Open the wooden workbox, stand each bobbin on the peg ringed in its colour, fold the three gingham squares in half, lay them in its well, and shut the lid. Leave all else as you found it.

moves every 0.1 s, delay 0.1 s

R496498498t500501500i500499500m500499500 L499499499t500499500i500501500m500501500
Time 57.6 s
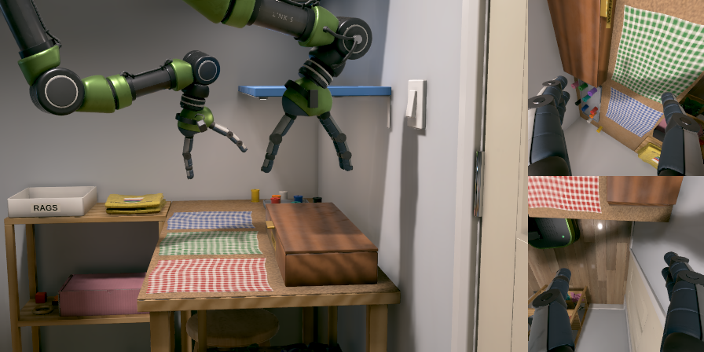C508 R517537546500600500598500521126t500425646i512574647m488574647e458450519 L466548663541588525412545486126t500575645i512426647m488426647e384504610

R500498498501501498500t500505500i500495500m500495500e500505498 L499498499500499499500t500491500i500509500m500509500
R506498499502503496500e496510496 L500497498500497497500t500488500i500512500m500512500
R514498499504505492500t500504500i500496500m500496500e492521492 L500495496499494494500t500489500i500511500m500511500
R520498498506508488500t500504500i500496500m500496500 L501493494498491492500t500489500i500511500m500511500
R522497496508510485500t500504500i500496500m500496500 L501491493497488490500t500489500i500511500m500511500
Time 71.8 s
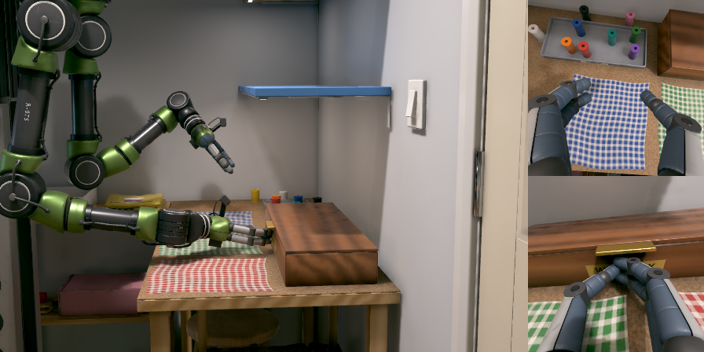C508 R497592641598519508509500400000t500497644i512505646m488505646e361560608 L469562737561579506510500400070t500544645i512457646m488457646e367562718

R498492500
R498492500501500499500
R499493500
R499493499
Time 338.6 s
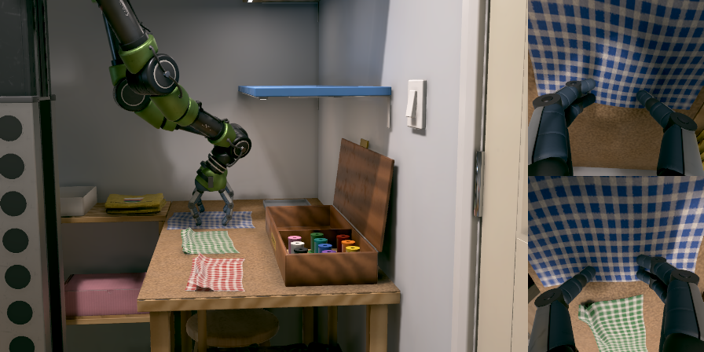C508 R458598716500600500600500507057t500462646i512536647m488537646e427495664 L456598765500600500400500493057t500538646i512464647m488464647e398508741

R499500499 L499500499
R499501499 L499501499
L499502499
R499502499 L500502499
R499502499 L499502499
R499502499 L499502499
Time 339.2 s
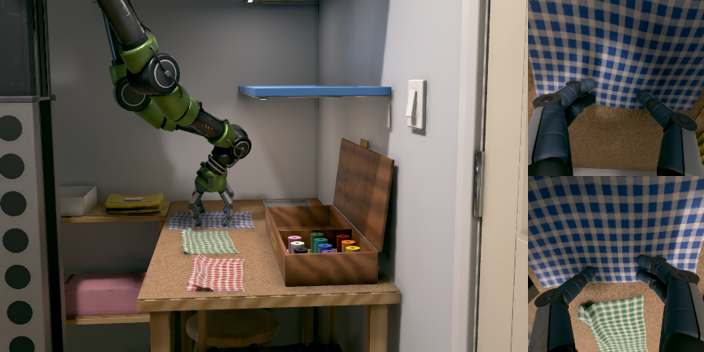C508 R458599716500600500600500507057t500462645i512536647m488537646e428494664 L456599765501600500400501493057t500538646i512464647m488464647e398508741

Ri500501500 L499503499
L499503499500500501500
Lm500499500
Li500499500
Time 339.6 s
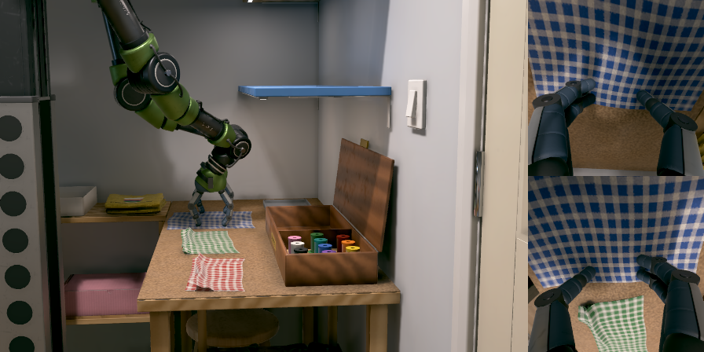C508 R458599716500600500600500507057t500462645i512537646m488537646e428494665 L456599765500600500400500493057t500538646i512464647m488464646e399508742

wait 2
Rt500505500i500495500m500495500 L499502499t500495500i500505500m500505500
hold
L499501499
R499501499t500505500i500495500m500495500 Lt500495500i500505500m500505500
Rt500505500i500495500 L498501499t500495500i500505500
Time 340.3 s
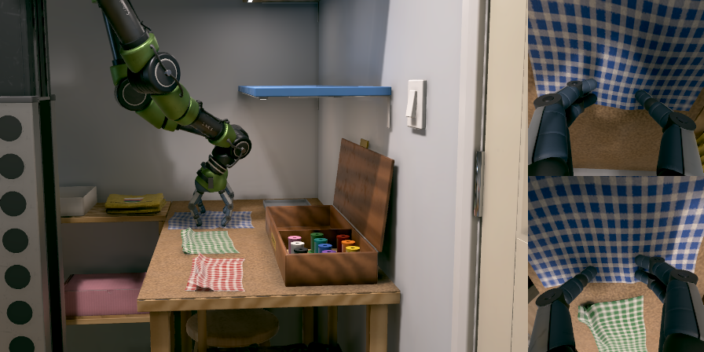C508 R458599717500600500600500507053t500464645i512534646m488534646e428494665 L456599765500600500400500493052t500536646i512466646m488466646e399508742

Rt500505500i500495500m500495500 Lt500495500i500505500m500505500
Rt500505500i500495500m500495500 Lt500495500i500505500
Rt500505500i500495500m500495500 Lt500495500i500505500m500505500
R499502499t500505500i500495500m500495500 Lt500495500i500505500
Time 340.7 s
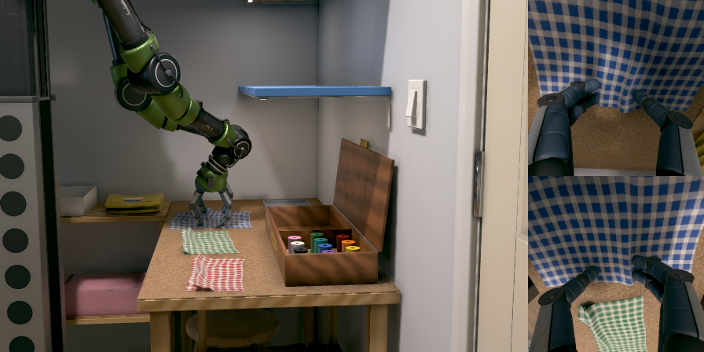C508 R458599717500600500600500507045t500467646i512529647m488529646e428494665 L456599765500600500400500493045t500532646i512470647m488470646e399508742

Rt500505500i500495500m500495500 Lt500494500i500505500m500505500
Rt500505500i500495500m500496500 Lt500494500i500505500
Rt500501500i500495500m500495500 Lt500494500i500505500m500504500
Ri500495500m500495500 Lt500494500i500505500m500504500
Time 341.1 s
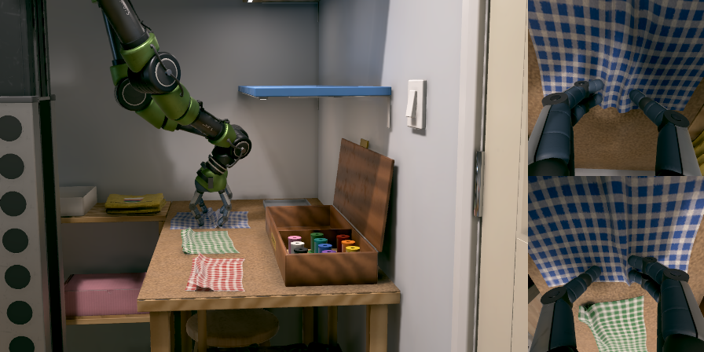C508 R458599717500600500600500507036t500470646i512524647m488524646e428494665 L456599765499600500400499493034t500527646i512475647m488474646e399508742

R500501498i500495500 Lt500494499i500505500m500504500
Ri500495500m500495500 Lt500499499i500505500m500504500
Ri500495500m500495500 Li500505500m500504500
Ri500495500m500495500 Li500505500m500504500
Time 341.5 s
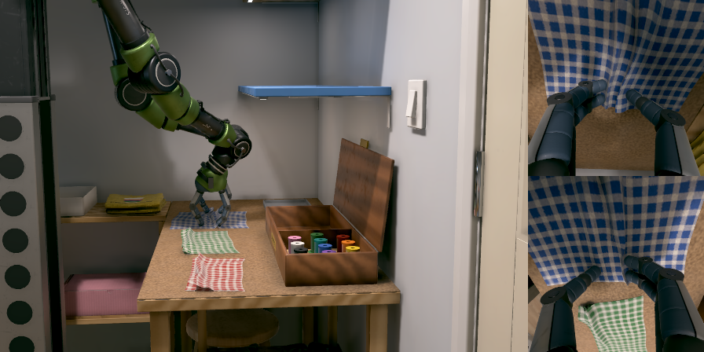C508 R458599717500600500600500507033t500470646i512519647m488519646e428494665 L456599765500600500400499493026t500522645i512480647m488478646e399508742

R498502498i500495500m500495500 Li500505500m500504500
Ri500495500m500495500 Li500505500m500504500
Ri500495500m500495500 Lt500501500i500505500m500504500
Ri500494500m500495500 Li500505500m500504500
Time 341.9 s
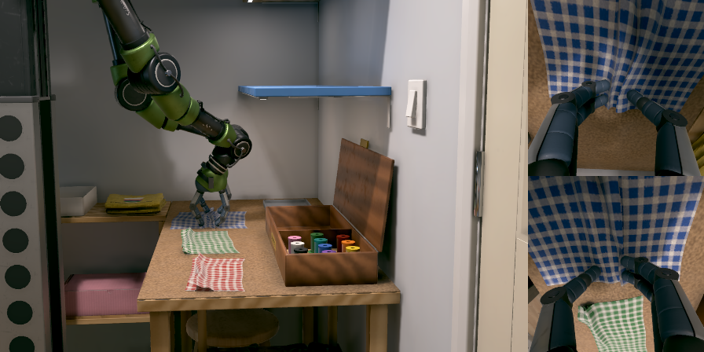C508 R458599717500600500600500507027t500470646i512514647m488514647e428494665 L456599765500600500400500493024t500524645i512484647m488482646e399508742

Ri500494500m500495500 Li500505500m500504500
R498501498i500494500m500495500 L498502499i500505500m500504500
Ri500494500m500495500 Li500505500m500504500
R498502498i500494500m500495500 Li500505500m500504500
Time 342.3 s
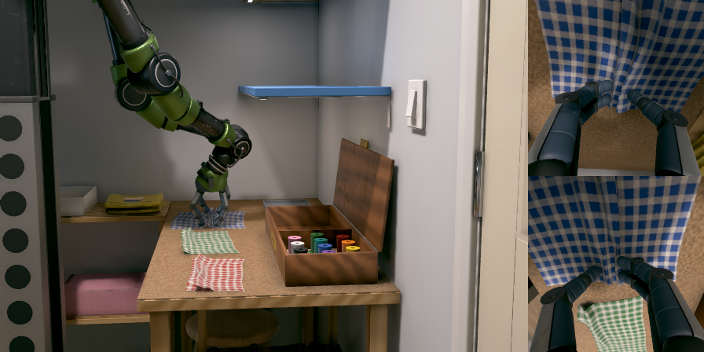C508 R458599717500600500600500507022t500470646i512509647m488509647e428494665 L456599765500600500400500493020t500525645i512487647m488487646e399508742

Ri500494500m500494500 L497501499i500501500m500504500
Ri500494500m500494500 Lt500501500m500505500
R497501498t500506499i500495498m500496498 Li500499500m500505500
Rt500517495i500488494m500489494 L497502499m500505500
